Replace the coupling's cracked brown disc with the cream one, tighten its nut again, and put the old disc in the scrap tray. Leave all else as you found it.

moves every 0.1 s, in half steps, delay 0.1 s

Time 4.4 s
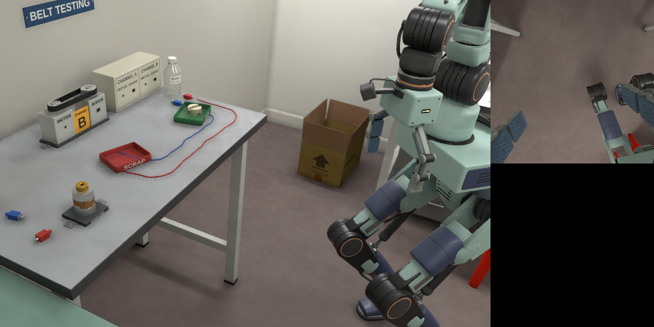C532 R581619448500600501469499595138e627512512

hold
B503501500
B511502500
B521504500
B532506500
B541509500
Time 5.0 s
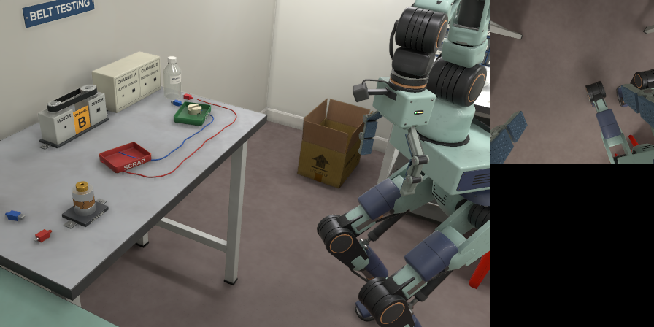C532 R573618443499600500469499595138e619512508

B549510500
B556512500
B560513500
B564513499
B565513499
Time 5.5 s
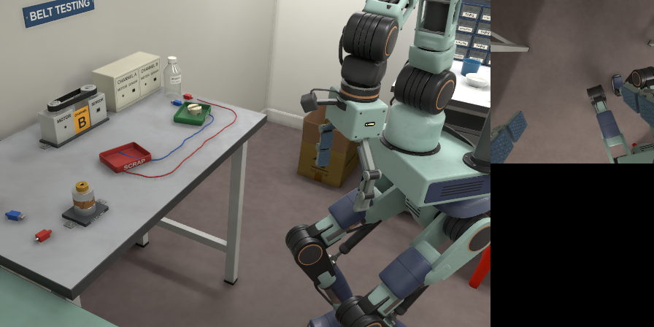C532 R546619427499600501469499595138e592512492

B564513500
B561513500
B558512500
B552511500
B544509500
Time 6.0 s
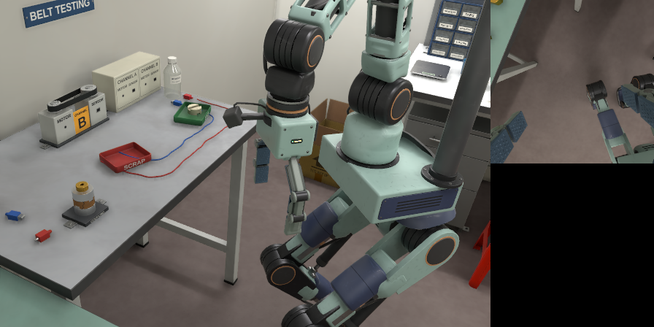C532 R517619411500600501469499595138e563512475

B535507500
B526505500
B515503500
B506501500
hold
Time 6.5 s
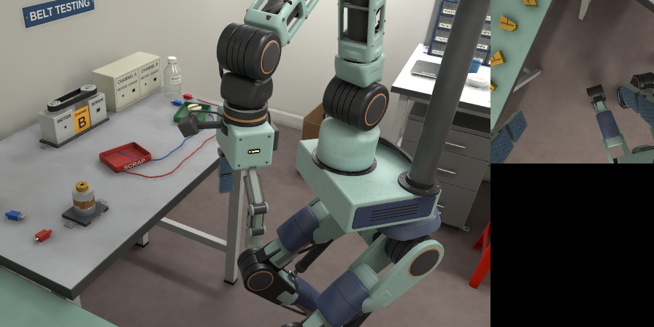C532 R506619404500600501469499595138e552512469

hold
hold
hold
R494500504500504500460
R487500508498508499460
R473498516498516499460
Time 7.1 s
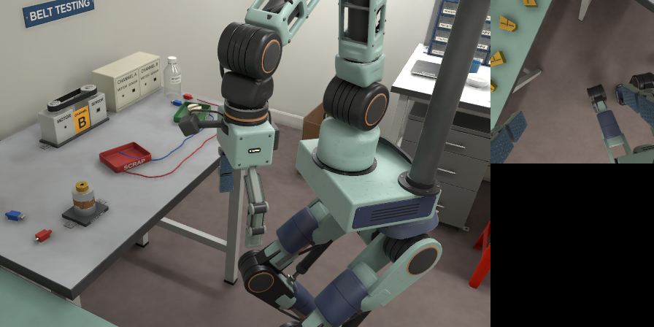C532 R505619405500600500471499596135e552512469

R460498524500524500460
R449498531500530500460
R442498535500534500460
R439496536500536500460
R438498538500536500464
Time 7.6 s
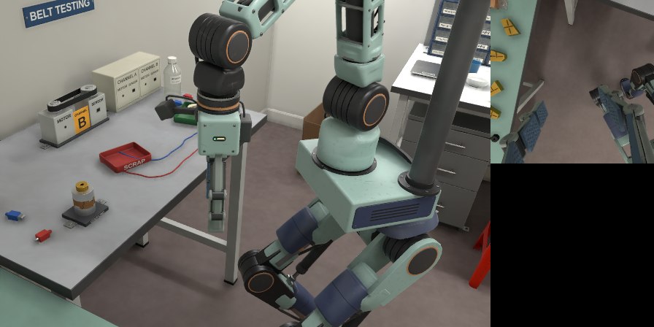C532 R492618413500600500496500600068e548513470

R438498538500536500500
R439498536500536500500
R438496538502536501500
R438498538502536501500
R439498536499536502500
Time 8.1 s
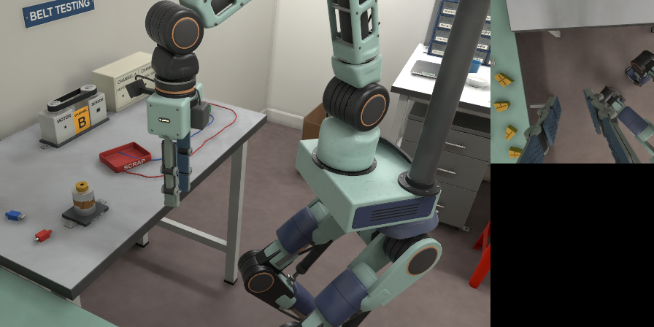C532 R474617424500600500534500594040e542515469

R439498536499536502500
R441496537502536501500
R438498538502536501500
R438498538500536500500
R441496537500536500500
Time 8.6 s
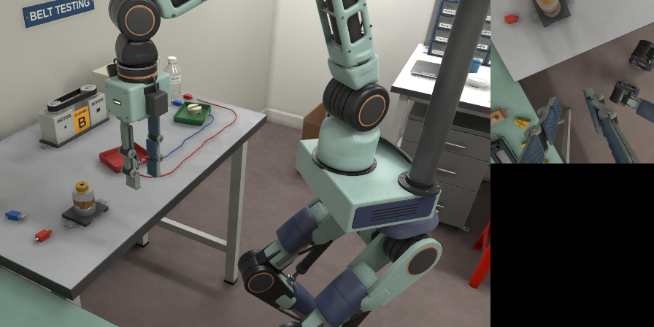C532 R457616435501600500564500577040e533518468

R439498536499536502500
R439498536499536502500
R438496538500536500500
R438498538502536501500
R439498536502536501500
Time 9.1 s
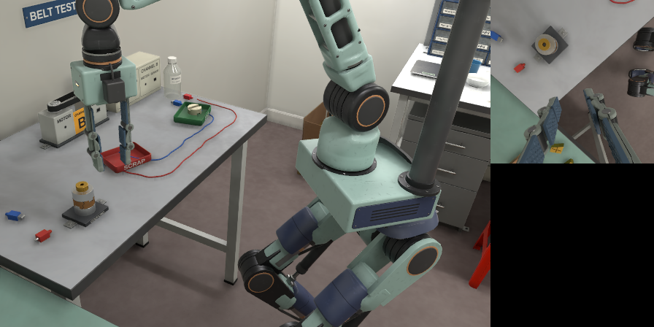C532 R442615444501600500585500553040e522524466

R442496535499536502500
R447498533499532502500
R457500528499524502500
R469500517500518500500
R482498511502512501500
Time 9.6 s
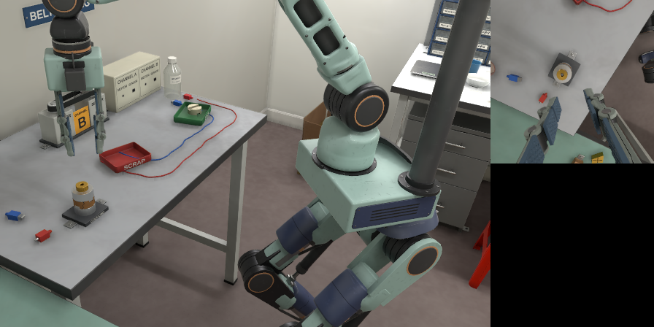C532 R428615453501600499597499525040e513530466

R492500506
hold
R500500500
hold
hold
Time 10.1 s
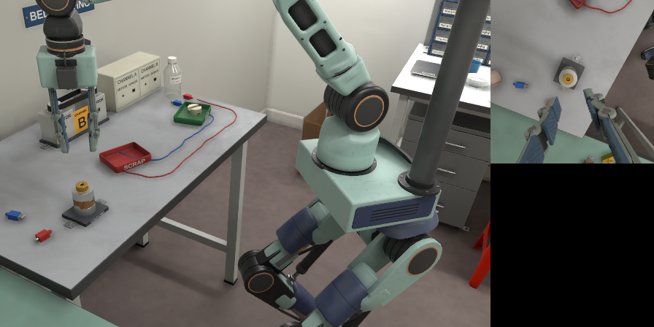C532 R427615454500600500597500523040e512531466

R500502500500504500500
R500502500500508500500
R500504500500516500500
R497504501500524500500
R497506501500530500500
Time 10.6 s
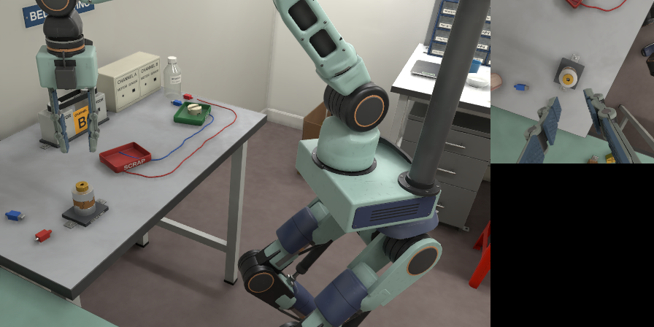C532 R427615454500600500599500514040e512531465

R497508501500534500500
R500508500498536499500
R497506501500536500500
R497506501500536500500
R498508499500536500500
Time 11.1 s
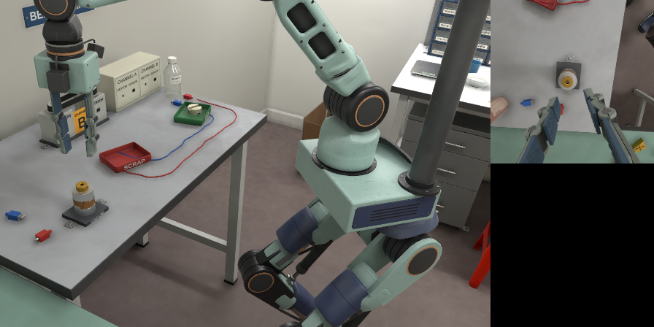C532 R426617454500600500598500481040e512532463

R499508504500536500500
R499508502500536500500
R497508501500536500500
R497508501500536500500
R497506501500536500500
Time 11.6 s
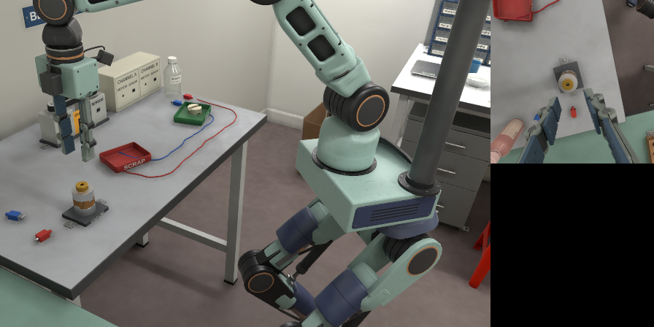C532 R425619454500600500586500448040e511533461

R499506502500536500500
R499508502500538500500
R497508501500536500500
R498508499500536500500
R497508501500536500500
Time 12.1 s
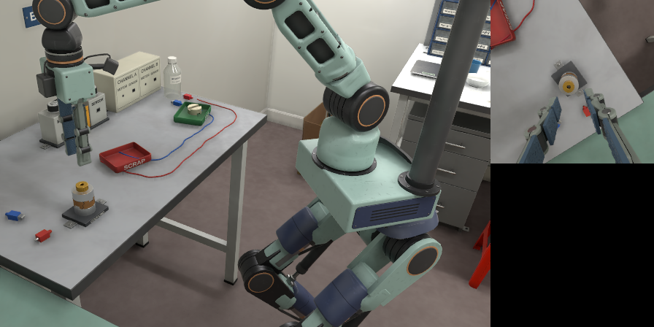C532 R425621455500600500562500422040e511534459

R499508502500536500500
R497506501500536500500
R497506501500536500500
R497506503500536500500
R499508502500532500500
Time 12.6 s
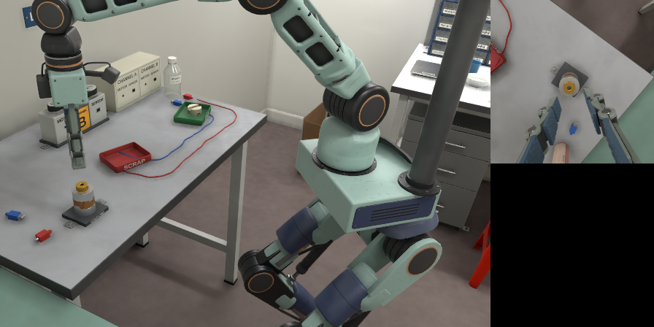C532 R424623455500600500532500405040e510536457

R500506500502526501500
R500504500500518500500
R500502500500510500500
hold
hold
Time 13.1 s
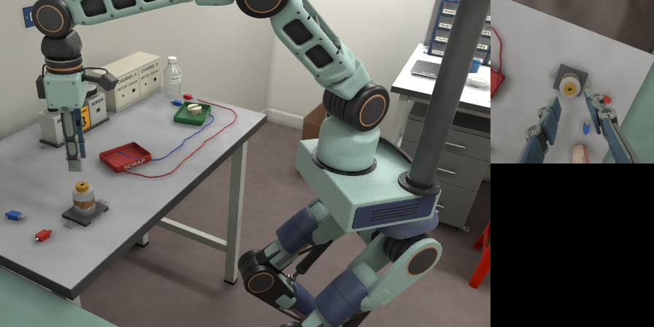C532 R424624456500600500514500401040e510536456

hold
R499512502
R499524504
R499540504
R501548504
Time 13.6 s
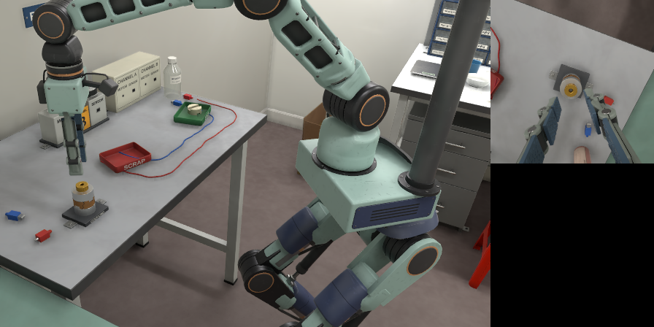C532 R424631456500600500514500401040e509538455

R501546504
R499536502
R500528500
R502522501
R500512500
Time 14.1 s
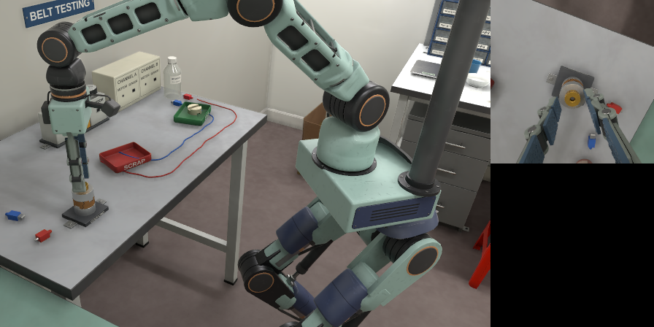C532 R424640457500600500514500401040e507540454

hold
R500500500
R500500500500502500472
hold
hold
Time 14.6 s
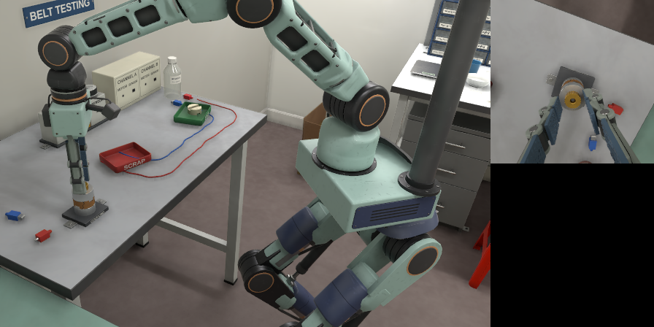C532 R424640457500600500513500401026e507540454

hold
hold
hold
hold
hold
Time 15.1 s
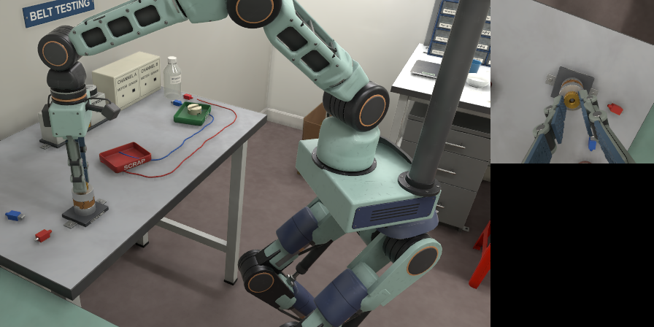C532 R424640456500600500513500401023e507540454

R499500502500490500500
R499500502500478500500
R499500502500464500500
R499500502500450500500
R501500503500436500500
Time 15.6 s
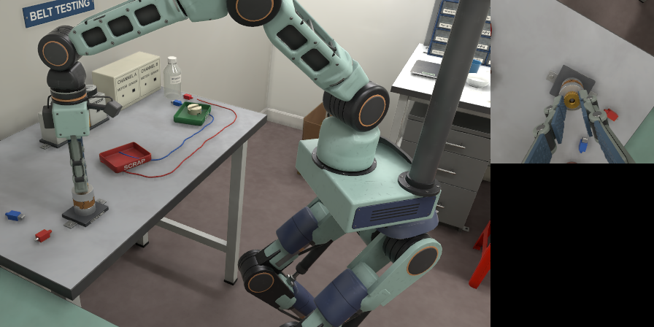C532 R424640456500600500538500408023e506540456

R501500503500426500500
R501500503500410500500
R501500503500400500500
R501500503500396500500
R501500503500394500500
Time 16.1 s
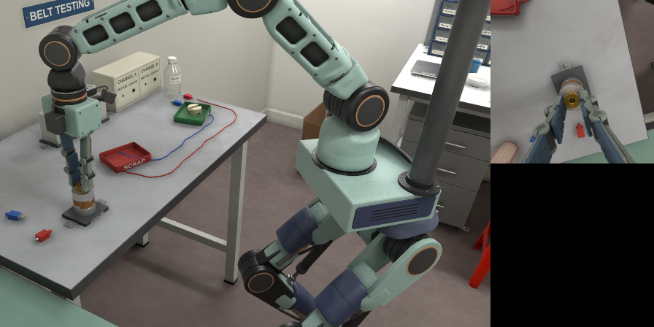C532 R424639456500600500595500468023e506538462

R499500502500394500500
R499502502500394500500
R499502502500394500500
R499502502499396502500
R499502502499394502500
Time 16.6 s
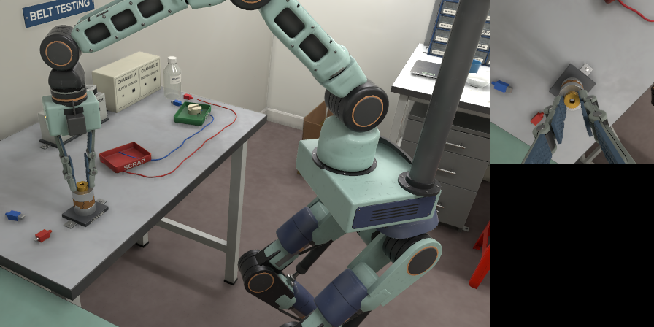C532 R424639456500600500571500570023e504537469

R499502502500394500500
R499502502500394500500
R500502500500394500500
R500502500500394500500
R500502500500394500500e493504533
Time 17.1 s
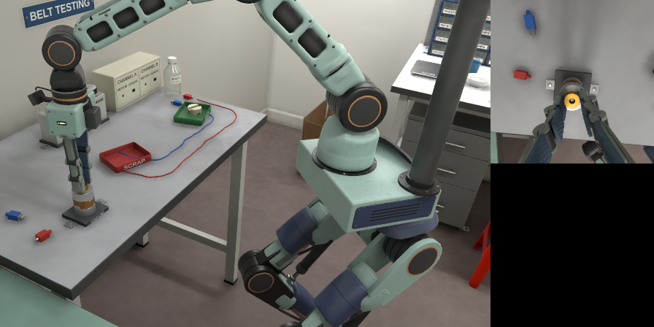C532 R424639457500600500479500598023e503537476

R500502500500394500500
R500502500500396500500
R501502498500396500500
R501502498498396499500
R501502498498394499500
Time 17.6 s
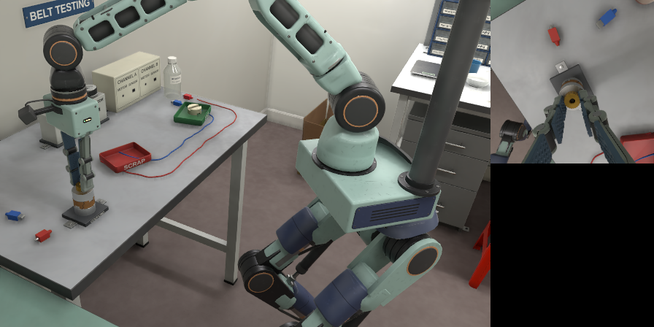C532 R424639457500600500406500535023e501538483

R501502498498394499500
R501502496498396499500
R503502497498394499500
R503502497498394499500
R503502497498394499500
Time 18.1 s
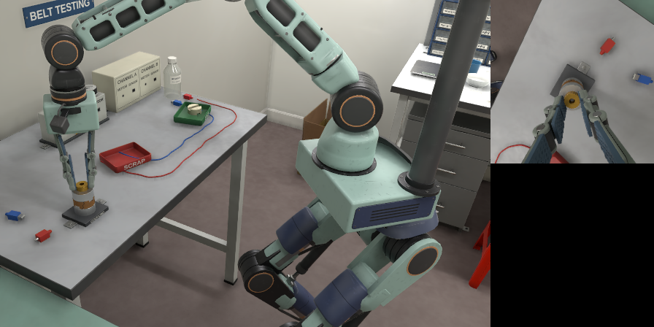C532 R424639457500600501414500449023e499541490

R503502497498394499500
R503502497498394499500
R505502497498394499500
R505502497498398499500
R505502497498414499500
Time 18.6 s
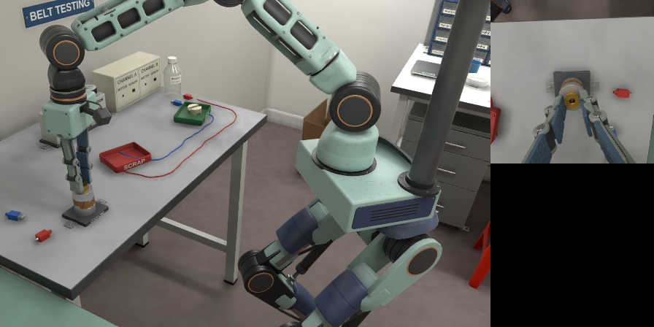C532 R424639457500600501496501400023e497544496

R505502497498434499500
R505502497498462499500
hold
hold
R500500500500500500500
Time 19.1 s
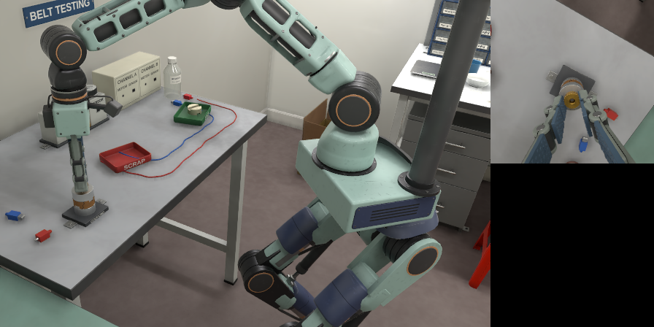C532 R424639457499600500528501404023e497545499

hold
hold
hold
R503502499500502500510
R504502499499506497509
R504502499499524497500
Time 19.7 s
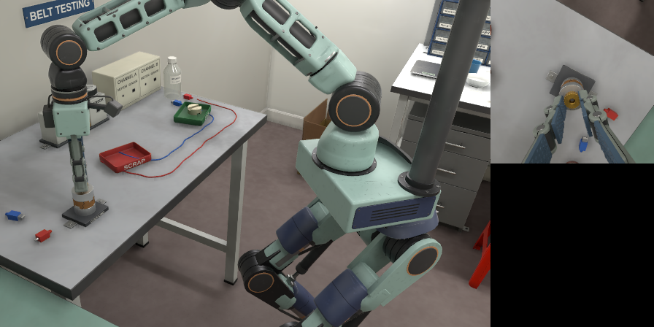C532 R424639457500600500524500403032e497545499

R500502500500546500500
R500500500500574500500
R500500500501594498500
R500500500501602498500
R497500501502604501500
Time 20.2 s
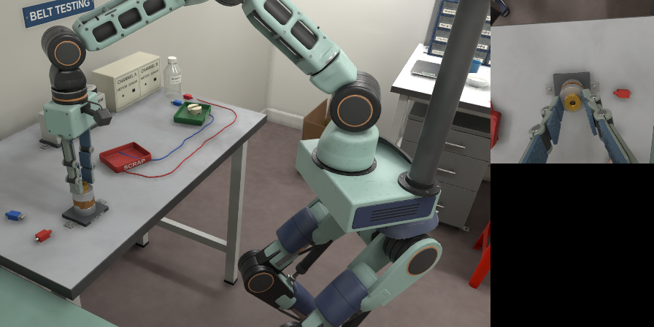C532 R424639457500600500456500410032e498542494

R499498502502604501500
R500500500500602500500
R500500500500604500500
R500500500501604498500
R500500500501604498500
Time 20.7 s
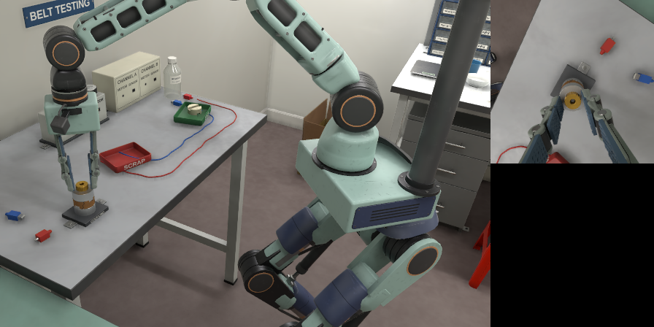C532 R424639457500600500400500497032e500539486

R499500502500606500500
R499500502500604500500
R500500500500604500500
R500500500500604500500e505496480
R500500500500604500500
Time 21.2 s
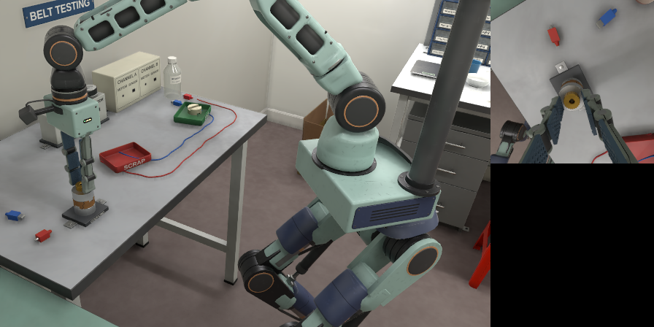C532 R424639457500600500435500576032e502537480

R500500500501604498500
R501500498501604498500
R500500500500604500500
R499500502500602500500
R500500500500604500500
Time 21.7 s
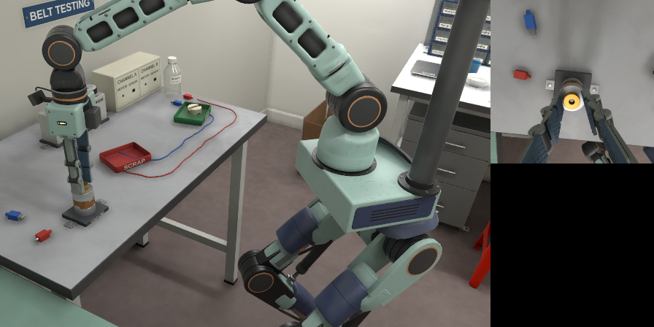C532 R424639457500600500528500596032e504537473

R500500500500604500500
R500500500500604500500
R500500500500602500500
R500502500500604500500
R500500500500604500500
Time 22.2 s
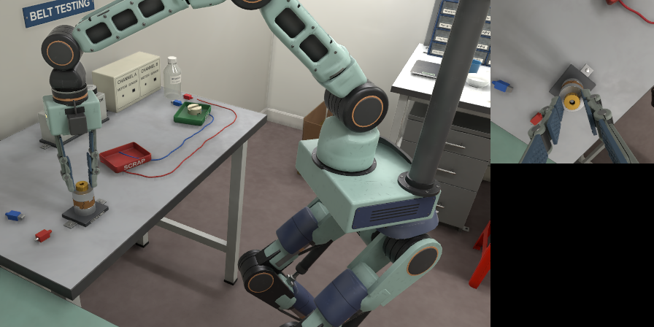C532 R424640457500600500598500519032e505537466

R500500500500602500500
R500500500500602500500
R500500500500604500500
R500500500500604500500
R500500500500604500500e502506482
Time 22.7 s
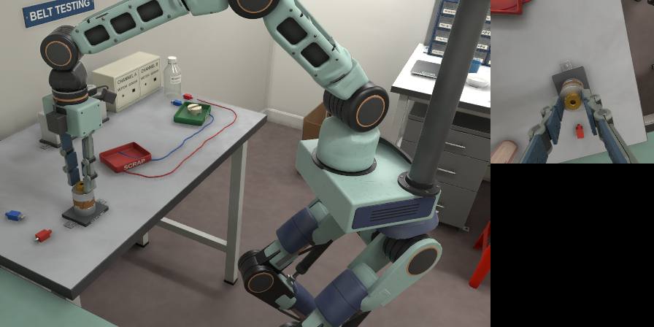C532 R424640457500600500570500429032e507539458

R500500500500600500500
R500500500500590500500
R500500500500572500486
R500500500500542500500
R500500500500516500500
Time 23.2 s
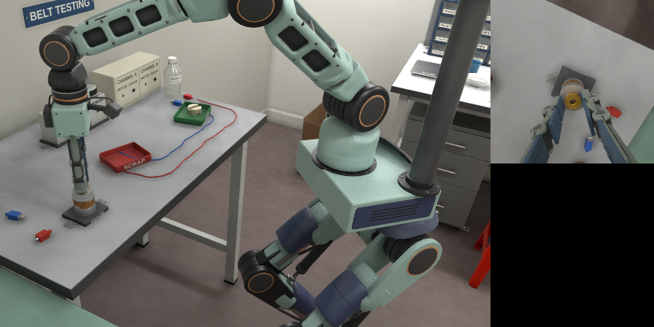C532 R424640456500600500514500401024e507540454

hold
hold
R499500502500472500500
R499500502500444500500
R499500502500422500500
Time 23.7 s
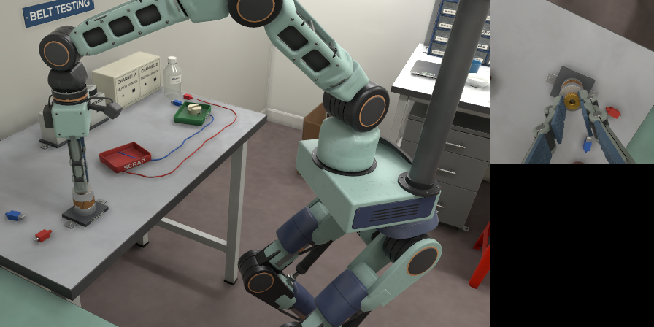C532 R424640456500600500532500405023e507540455

R499500502500404500500
R499500502500394500500
R499500502500396500500
R499500502500396500500
R499500502500396500500
